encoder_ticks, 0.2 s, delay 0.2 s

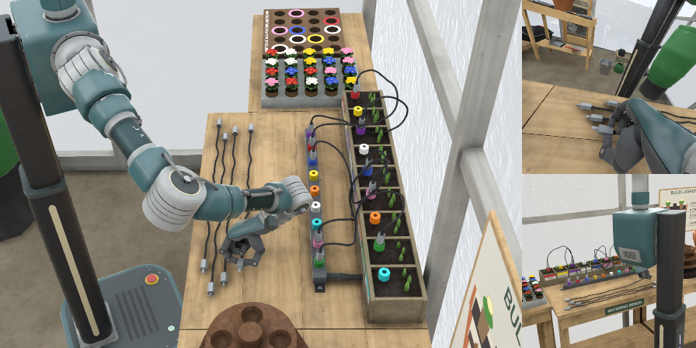R joints 30 71 -60 87 93 -99 -120, 274 -427 25, -24 -27 -93, -74 67 0, 3, tips 18 33 105, 20 59 106, 6 43 71, -10 40 64, -21 40 58. Torso joints 763. Base. Camera -40 -1353 1192, 28 69 -67, 92 -40 -3
2389,2861,1368,3038,3111,925,686,3,18,33,105,20,59,106,6,43,71,-10,40,64,-21,40,58,763,0,0,2048

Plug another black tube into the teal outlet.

2410,2878,1385,3089,3130,887,727,0,19,43,101,20,51,104,7,43,66,-10,40,59,-21,40,55,763,0,0,2048
